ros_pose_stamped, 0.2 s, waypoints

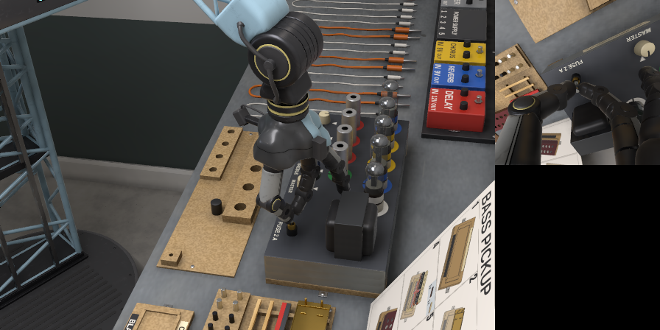R 846 144 104, 0 0 -100, -9 100 0, 1, tips 0 -14 175, 30 96 176, 0 11 178, -30 96 176. Camera 1507 -495 867, -62 52 -59, 68 73 -7
pose: {position: {x: 0.8456, y: 0.1445, z: 0.1042}, orientation: {x: 0.043, y: -0.999, z: 0.001, w: 0.001}}
gripper: {position: 0.0013}
thumb: {thumb_x: 0.0000, thumb_y: -0.0138, thumb_z: 0.1752}
index: {index_x: 0.0303, index_y: 0.0955, index_z: 0.1764}
middle: {middle_x: 0.0000, middle_y: 0.0108, middle_z: 0.1778}
ring: {ring_x: -0.0303, ring_y: 0.0956, ring_z: 0.1763}

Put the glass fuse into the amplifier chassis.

pose: {position: {x: 0.8454, y: 0.1442, z: 0.0945}, orientation: {x: 0.042, y: -0.999, z: 0.001, w: 0.000}}
gripper: {position: 0.0000}
thumb: {thumb_x: 0.0000, thumb_y: -0.0084, thumb_z: 0.1731}
index: {index_x: 0.0303, index_y: 0.0954, index_z: 0.1764}
middle: {middle_x: 0.0000, middle_y: 0.0001, middle_z: 0.1735}
ring: {ring_x: -0.0303, ring_y: 0.0955, ring_z: 0.1763}
